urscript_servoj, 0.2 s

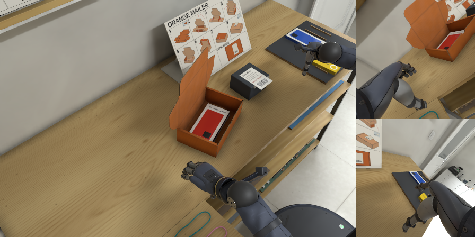R joints -14 40 -1 136 -12 -112 88, 356 -433 971, 15 -19 -97, 22 -95 22, 96, tips 15 -12 123, 24 105 124, 6 106 126, -10 40 66, -21 39 60. L joints 4 51 -13 117 48 -50 5, 507 265 965, 22 -11 -97, -88 41 -25, 84, tips 15 3 124, 21 -96 125, 4 -96 125, -13 -97 122, -28 -96 107. Torso joints 790. Base. Camera 348 742 1855, 29 -58 -76, -89 -45 0
servoj([-0.2437, 0.6984, -0.0155, 2.3672, -0.2134, -1.9463, 1.5340]) # right
rq_move(0) # right
set_thumb([0.015, -0.012, 0.123]) # right
set_index([0.024, 0.105, 0.124]) # right
set_middle([0.006, 0.106, 0.126]) # right
set_ring([-0.010, 0.040, 0.066]) # right
set_little([-0.021, 0.039, 0.060]) # right
servoj([0.0619, 0.8898, -0.2193, 2.0469, 0.8344, -0.8693, 0.0906]) # left
rq_move(32) # left
set_thumb([0.015, 0.003, 0.124]) # left
set_index([0.021, -0.096, 0.125]) # left
set_middle([0.004, -0.096, 0.125]) # left
set_ring([-0.013, -0.097, 0.122]) # left
set_little([-0.028, -0.096, 0.107]) # left
set_torso([0.790])
set_base([0.000, 0.000, 0.0000])

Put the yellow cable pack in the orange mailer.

servoj([-0.3971, 0.6958, 0.1539, 2.3811, -0.2017, -1.9310, 1.6093]) # right
set_middle([0.006, 0.106, 0.125]) # right
set_ring([-0.010, 0.041, 0.066]) # right
servoj([0.0609, 0.8889, -0.2197, 2.0471, 0.8315, -0.8689, 0.0911]) # left
rq_move(31) # left
set_thumb([0.014, 0.003, 0.124]) # left
set_index([0.021, -0.096, 0.126]) # left
set_little([-0.028, -0.098, 0.106]) # left
set_base([0.000, 0.000, -0.0002])
